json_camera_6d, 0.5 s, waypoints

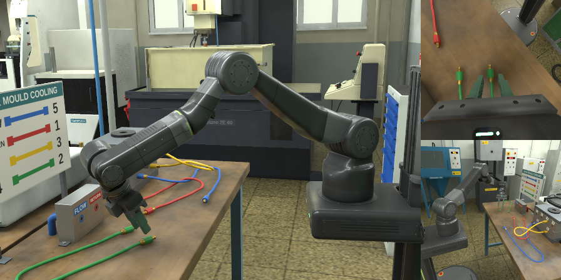R -178 220 1114, 34 79 51, 69 16 -71, 33. Base. Camera 527, -3 -97 -23
{"arm": {"position": [-0.178, 0.220, 1.114], "rotation": [0.639, -0.594, 0.488, 0.688, 0.159, -0.708], "gripper": 0.033}, "base": [0.000, 0.000, 0.000]}

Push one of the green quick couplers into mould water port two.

{"arm": {"position": [-0.170, 0.255, 1.135], "rotation": [0.633, -0.604, 0.484, 0.690, 0.156, -0.707], "gripper": 0.033}, "base": [0.000, 0.000, 0.000]}
